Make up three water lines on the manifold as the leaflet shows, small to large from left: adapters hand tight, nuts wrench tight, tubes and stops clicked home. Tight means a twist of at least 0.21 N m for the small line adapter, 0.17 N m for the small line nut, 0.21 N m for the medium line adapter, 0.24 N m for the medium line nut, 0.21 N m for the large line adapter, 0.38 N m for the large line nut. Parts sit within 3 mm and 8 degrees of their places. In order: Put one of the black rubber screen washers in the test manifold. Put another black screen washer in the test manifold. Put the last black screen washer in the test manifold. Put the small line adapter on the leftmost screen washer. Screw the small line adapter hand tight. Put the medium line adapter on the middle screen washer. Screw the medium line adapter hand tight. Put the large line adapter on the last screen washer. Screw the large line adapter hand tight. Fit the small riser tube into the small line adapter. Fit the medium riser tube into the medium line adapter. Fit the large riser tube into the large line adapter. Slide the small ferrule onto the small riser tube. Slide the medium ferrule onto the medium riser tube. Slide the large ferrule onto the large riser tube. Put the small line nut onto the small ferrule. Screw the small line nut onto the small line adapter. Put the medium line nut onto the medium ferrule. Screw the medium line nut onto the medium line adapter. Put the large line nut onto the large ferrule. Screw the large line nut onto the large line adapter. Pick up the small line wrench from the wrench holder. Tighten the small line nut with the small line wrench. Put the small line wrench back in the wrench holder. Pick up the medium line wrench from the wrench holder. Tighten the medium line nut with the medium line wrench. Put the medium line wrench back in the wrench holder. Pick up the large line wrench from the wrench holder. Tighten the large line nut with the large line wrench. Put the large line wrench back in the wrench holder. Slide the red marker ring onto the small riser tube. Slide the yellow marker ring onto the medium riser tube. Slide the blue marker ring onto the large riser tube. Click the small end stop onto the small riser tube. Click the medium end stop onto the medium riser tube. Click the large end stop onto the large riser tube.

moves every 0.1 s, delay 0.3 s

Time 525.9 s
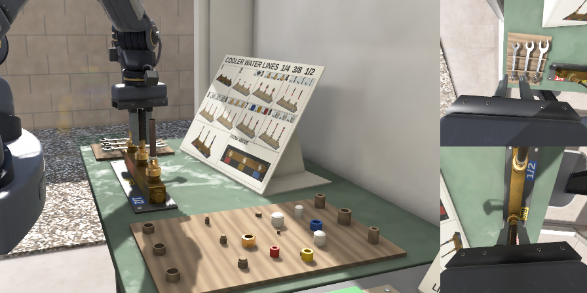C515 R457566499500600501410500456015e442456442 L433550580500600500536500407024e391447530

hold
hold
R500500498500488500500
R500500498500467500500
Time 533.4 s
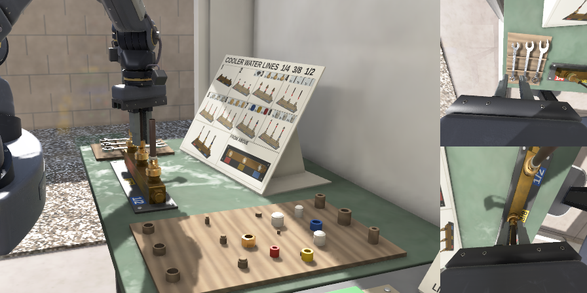C515 R457566499500600500421500439015e446457440 L433550580500600500536500407024e391447530

hold
R500499498500496500500
R500499499500477500500
R500499499500457500500
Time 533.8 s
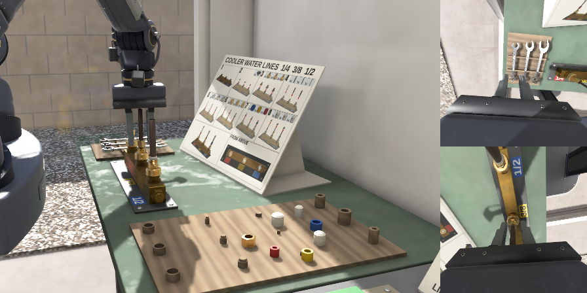C515 R456567499500600500404500473029e440456442 L432550580500600500536500407024e391447530

R500499499500448500500e523505492
R500499499500447500500
R500499499500446500500
R499499499500446500500
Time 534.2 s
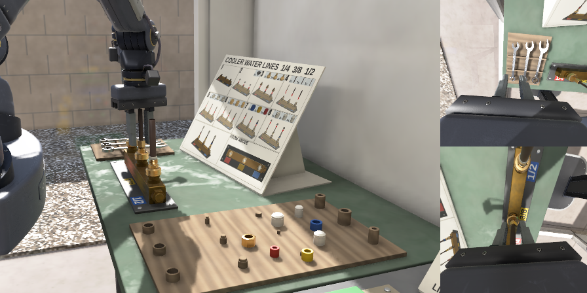C515 R456567499500600500424500436026e444456441 L433550580500600500536500407024e391447530

R499499498500446500500
R499500498500447500500
R499500499500445501500
R500500499500445501500e521512494
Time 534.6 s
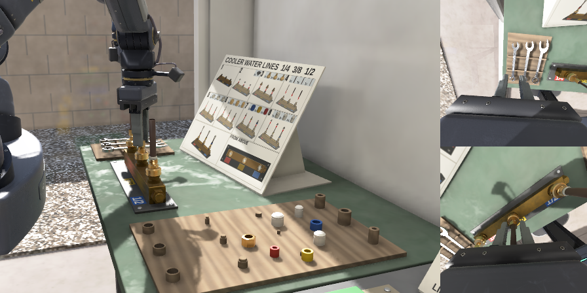C515 R456566499500600500493500400026e452459438 L433550580500600500536500407024e391447530

R500499499500447500500
R499499499500447500500
R499499499500446500500
R499500499500445500500e516513495
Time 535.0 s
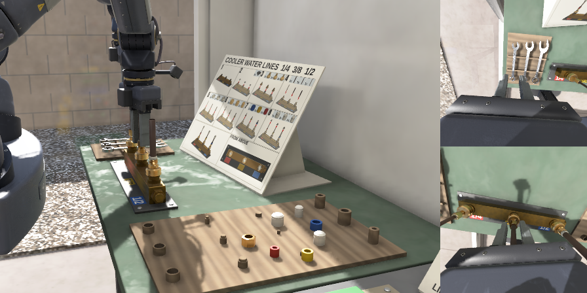C515 R457567499500600500567500426026e460462435 L433550580500600500536500407024e391447530

R499500498500446500500
R500499499500446500500
R500499499501447500500
R499500499500447500500
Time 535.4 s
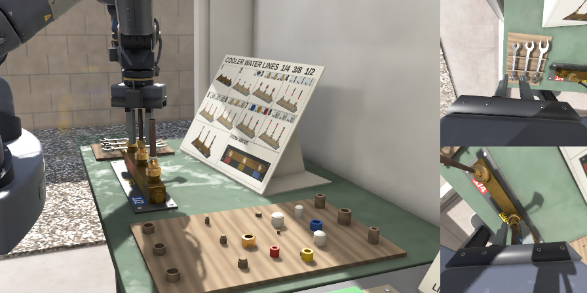C515 R456567499500600499600500498026e467467433 L433550580500600500536500407024e391447530

R499500499500445500500e513515496
R499499499500446500500
R499499498500445500500
R499499499501446500500
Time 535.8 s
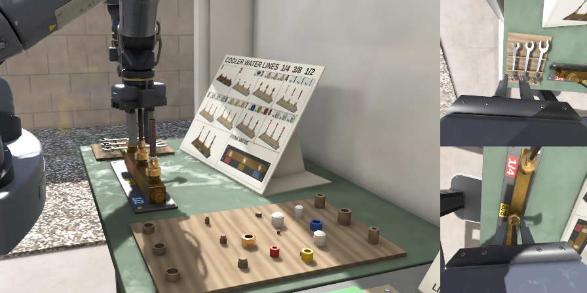C515 R456567499500600499572500570026e472472431 L433550580500600500536500407024e391447530

R500500499500446500500e510514497
R500500499500446500500
R500499499500447500500
R499499499501449500500
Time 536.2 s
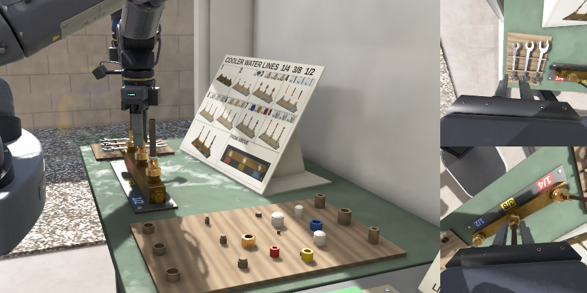C515 R456566499500600500498500600026e476477430 L433550580500600500536500407024e391447530

R499499499500468500500
R499500499500489500500
hold
hold
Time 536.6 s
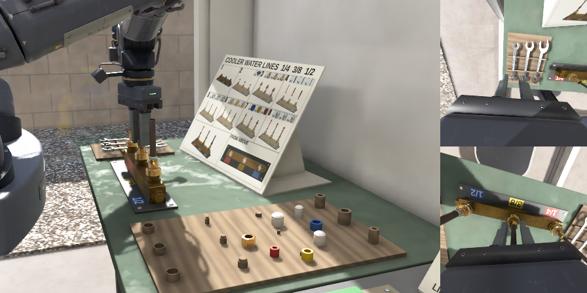C515 R456566499500600500431500572026e480482429 L433550580500600500536500407024e391447530

R500499498500500500484
hold
hold
hold
hold
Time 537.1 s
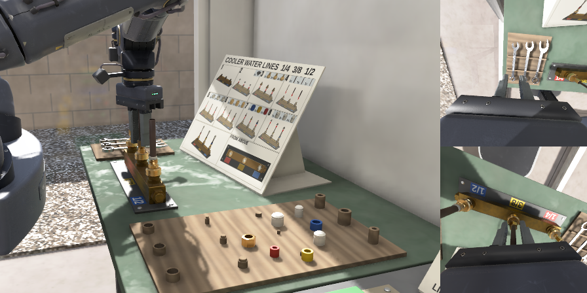C515 R456567499500600500428500569026e480482429 L433550580500600500536500407024e391447530

hold
R500499499500504500494e501503501
R500499499500523500500e499499501
R500499499500543500500
R500499499500552499500
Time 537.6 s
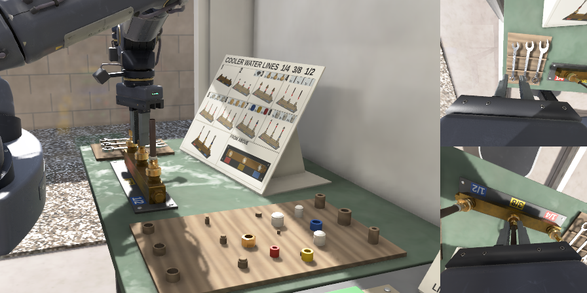C515 R456567499500600500428500569016e480482429 L433550580500600500536500407024e391447530

R500499499500553499500e493490503
R500499498500554500500
R500499498500555500500
R500499498500554500500
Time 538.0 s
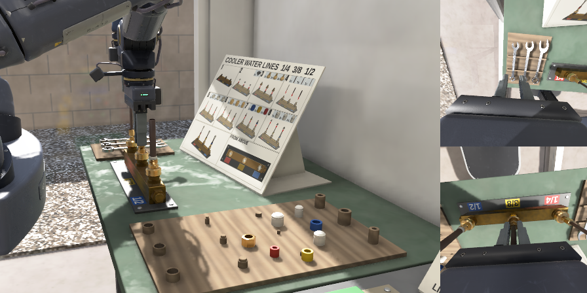C515 R456567499500600500473500596015e478479430 L433550580500600500536500407024e391447530

R500499498500555499500
R500500497499554499500e489489505
R500500497499554500500
R500500497499554500500
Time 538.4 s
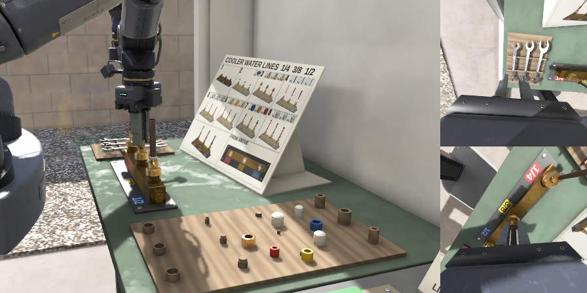C515 R456567500499600500550500586015e475474430 L433550580500600500536500407024e391447530

R499500497499555500500
R499500497500554500500
R499500497500554500500e488491505
R499500497499554500500
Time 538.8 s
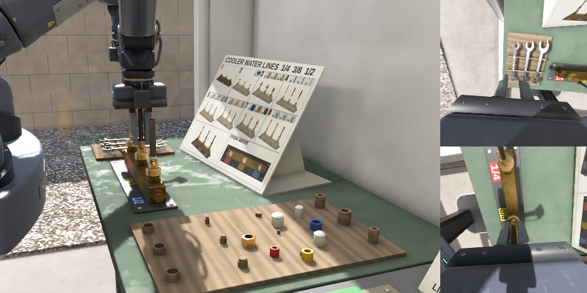C515 R457567500500600500597500523015e470469432 L433550580500600500536500407024e391447530

R499500497499555500500
R498500497500554500500
R498500497500554500500
R498500497500555500500
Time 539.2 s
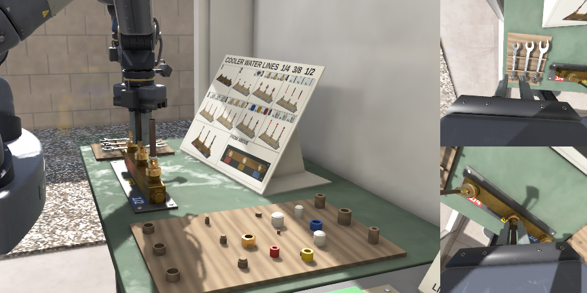C515 R457567500500600500584500445015e464464434 L433550580500600500536500407024e391447530

R498500498500554501500e485494506
R498500498500554501500
R498500498500554500500
R498500498500555500500
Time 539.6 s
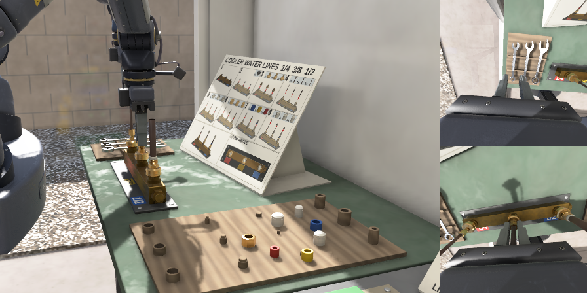C515 R457567499500600500519500402015e456460437 L433550580500600500536500407024e391447530

R498500498500555500500e483496508
R498500499500553500500
R498500499500549500514
R498500499500532500511
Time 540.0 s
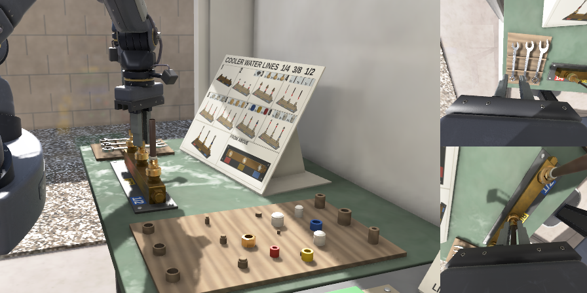C515 R457567499500600500441500419015e448457440 L433550580500600500536500407024e391447530

R499500499500512500500
hold
hold
R499499499
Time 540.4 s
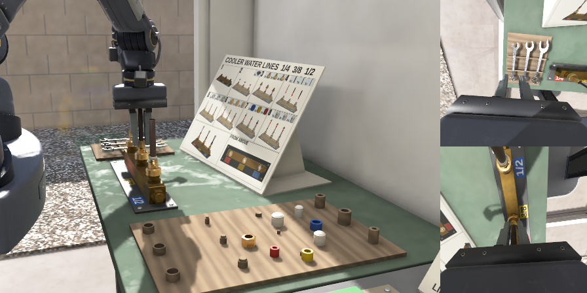C515 R457567499500600500404500472015e442456442 L433550580500600500536500407024e391447530

R499499499500496500500
R499499499500478500500
R500499499500458500500
R500499498500447500500
